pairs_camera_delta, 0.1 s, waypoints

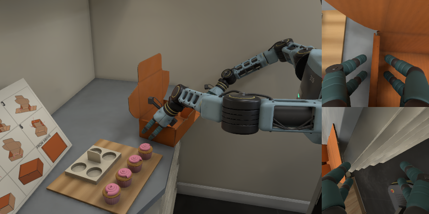R 236 9 1426, -61 79 -10, 45 44 78, 92, tips 18 -54 131, 19 54 131, -19 54 131, -19 -54 131. L -42 97 1062, -55 62 56, 40 -40 83, 32, tips 19 25 131, 19 -24 131, -19 -24 131, -19 25 131. Base. Camera 1463, 3 -89 -45

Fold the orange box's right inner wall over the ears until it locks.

R: position x=+0 y=+0 z=+1 rotation rx=+0.3 ry=+0.2 rz=-0.1 grip=+1 thumb thumb_x=+0 thumb_y=+0 thumb_z=+0 index index_x=+0 index_y=-1 index_z=+0 middle middle_x=+0 middle_y=+0 middle_z=+0 ring ring_x=+0 ring_y=+0 ring_z=+0 | L: position x=+2 y=+0 z=-1 grip=+1 thumb thumb_x=-1 thumb_y=-1 thumb_z=+0 index index_x=+0 index_y=+1 index_z=+0 middle middle_x=+0 middle_y=+1 middle_z=+0 ring ring_x=+0 ring_y=+0 ring_z=+0 | base forward=+0 left=+0 turn_left=+0.0
